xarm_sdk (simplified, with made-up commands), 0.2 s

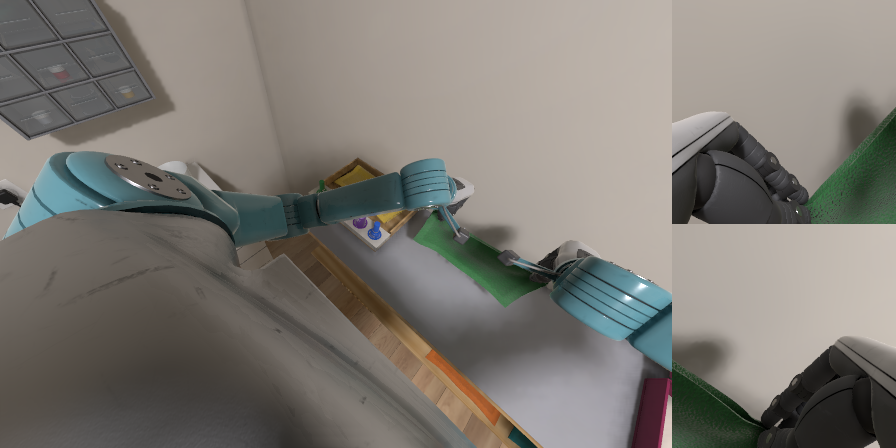R 512 -108 166, 21 -3 -98, 97 -13 22, 1, tips 15 35 125, 21 51 126, 4 50 126. L 514 98 167, 21 -3 -98, -97 11 -22, 0, tips 15 -35 125, 22 -49 125, 4 -51 125. Base. Camera 102 51 582, 41 41 -82, 71 -71 0
right.set_servo_cartesian([512.1, -108.1, 166.0, 167.5, 0.1, 82.4])
right.set_gripper_position(9)
right.move_thumb(14.6, 34.5, 124.6)
right.move_index(21.4, 50.8, 125.8)
right.move_middle(4.0, 50.3, 126.1)
left.set_servo_cartesian([514.4, 97.5, 166.7, -167.5, 0.0, -96.7])
left.set_gripper_position(0)
left.move_thumb(15.0, -35.2, 125.5)
left.move_index(22.4, -48.5, 125.0)
left.move_middle(3.9, -50.7, 125.4)
base.move(0.0, 0.0, 0.0)

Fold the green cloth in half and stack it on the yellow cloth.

right.set_servo_cartesian([511.7, -107.8, 166.2, 167.5, 0.2, 82.3])
right.set_gripper_position(1)
right.move_thumb(16.6, 48.7, 120.3)
right.move_index(20.1, 40.5, 121.7)
right.move_middle(4.5, 45.2, 123.1)
left.set_servo_cartesian([514.0, 97.9, 167.0, -167.5, 0.0, -96.7])
left.move_thumb(16.1, -51.9, 120.2)
left.move_index(20.5, -39.9, 121.5)
left.move_middle(4.3, -46.3, 122.9)
base.move(0.0, 59.6, 0.0)
